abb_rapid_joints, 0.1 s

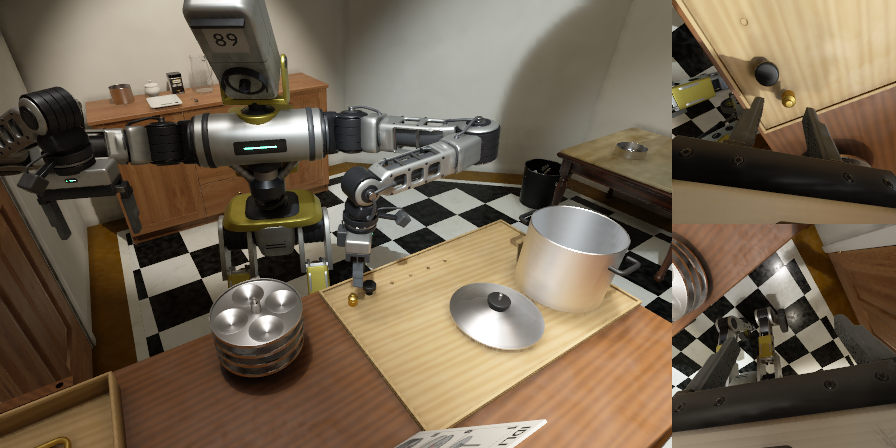R joints 111 67 -79 117 -68 112 -124, 340 -280 258, 0 0 -100, 0 -100 0, 110. L joints 100 56 -101 129 92 -84 147, 337 189 90, 0 0 -100, 96 -27 0, 46. Torso joints 345. Base. Camera 968 60 638, -83 11 -55, 14 99 -2
T_ROB_R: MoveAbsJ [110.8,66.7,-79.1,117.0,-67.6,112.2,-124.4], vmax, fine, tool0;
T_ROB_R: g_MoveTo 110.0;
T_ROB_L: MoveAbsJ [100.0,55.8,-101.3,129.1,92.3,-83.9,146.8], vmax, fine, tool0;
T_ROB_L: g_MoveTo 45.8;
Set_torso [345.4];
Set_base [0.0,0.0,0.0];

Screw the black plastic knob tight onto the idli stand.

T_ROB_R: MoveAbsJ [110.8,66.7,-79.1,117.0,-67.7,112.2,-124.4], vmax, fine, tool0;
T_ROB_L: MoveAbsJ [98.4,62.4,-103.0,133.2,89.2,-83.5,146.5], vmax, fine, tool0;
Set_base [-0.1,0.0,0.0];
